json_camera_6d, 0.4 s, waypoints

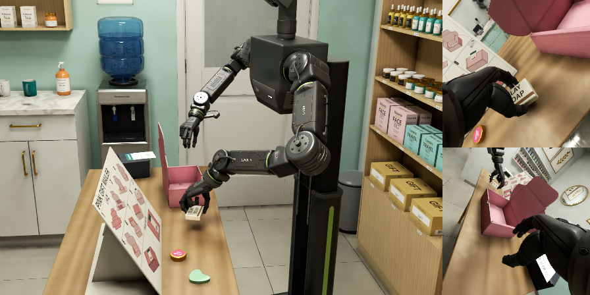R -124 -10 2029, -10 99 8, -37 4 -93, 49, tips 13 8 105, 20 70 105, 6 70 105, -8 33 56, -18 33 50. L -79 200 1616, -2 94 33, 99 7 -14, 43, tips 13 -15 104, 20 -70 105, 5 -71 105, -8 -34 49, -18 -33 44. Base. Camera 768, 1 -95 -32
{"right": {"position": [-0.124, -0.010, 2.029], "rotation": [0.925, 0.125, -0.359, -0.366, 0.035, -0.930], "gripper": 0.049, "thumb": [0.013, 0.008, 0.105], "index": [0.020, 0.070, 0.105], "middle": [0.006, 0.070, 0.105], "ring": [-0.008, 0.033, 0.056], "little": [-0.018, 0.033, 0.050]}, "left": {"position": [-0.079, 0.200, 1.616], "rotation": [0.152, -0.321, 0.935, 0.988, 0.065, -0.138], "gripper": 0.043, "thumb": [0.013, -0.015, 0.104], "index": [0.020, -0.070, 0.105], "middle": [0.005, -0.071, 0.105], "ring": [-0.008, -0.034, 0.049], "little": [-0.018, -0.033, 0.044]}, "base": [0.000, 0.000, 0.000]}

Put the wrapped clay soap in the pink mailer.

{"right": {"position": [-0.124, -0.010, 2.029], "rotation": [0.925, 0.125, -0.359, -0.366, 0.035, -0.930], "gripper": 0.049, "thumb": [0.013, 0.008, 0.105], "index": [0.020, 0.070, 0.105], "middle": [0.005, 0.070, 0.105], "ring": [-0.008, 0.033, 0.056], "little": [-0.017, 0.033, 0.050]}, "left": {"position": [-0.081, 0.182, 1.628], "rotation": [0.213, -0.302, 0.929, 0.977, 0.093, -0.193], "gripper": 0.028, "thumb": [0.014, -0.035, 0.099], "index": [0.019, -0.060, 0.104], "middle": [0.005, -0.061, 0.103], "ring": [-0.008, -0.034, 0.048], "little": [-0.018, -0.034, 0.043]}, "base": [0.000, 0.000, 0.000]}
